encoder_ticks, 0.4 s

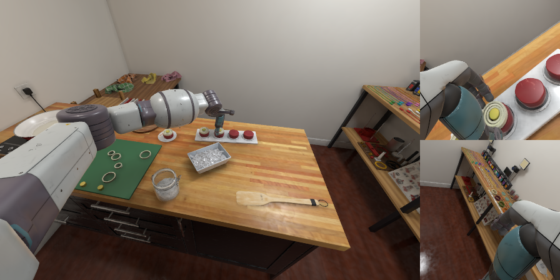R joints 125 102 -82 129 69 -102 65, 422 -585 1307, 0 0 -100, 69 -72 0, 119, tips 21 -14 152, 30 130 154, 6 130 155. L joints 89 31 -87 76 50 -58 54, 888 118 960, -1 0 -100, -100 3 1, 50, tips 21 -22 153, 30 -95 154, 6 -90 154. Torso joints 539. Base. Head 12 41. Camera 149 17 1525, 74 15 -66, 20 -98 0
3468,3206,1117,3517,2833,883,2784,119,21,-14,152,30,130,154,6,130,155,3062,2404,1054,2916,2619,1391,2659,50,21,-22,153,30,-95,154,6,-90,154,539,0,0,2048,2180,2517

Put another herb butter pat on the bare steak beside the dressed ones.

3469,3206,1118,3517,2834,883,2784,119,21,-14,152,30,130,154,6,130,155,3090,2411,1051,2931,2641,1372,2656,58,21,-19,153,30,-98,154,6,-97,154,539,0,0,2048,2180,2517
